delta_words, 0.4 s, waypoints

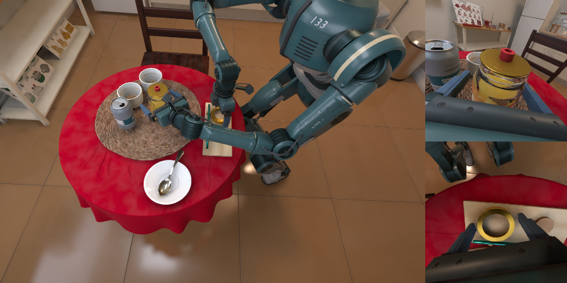R 72 683 546, 1 100 0, 28 0 -96, 92. L -161 623 552, -62 27 74, 77 1 64, 110. Base. Camera 706, 5 85 53, 100 -5 0

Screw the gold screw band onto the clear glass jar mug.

R near 1 tipaway 0 close 29 L up 1 tipaway 0 close 40 B500500500
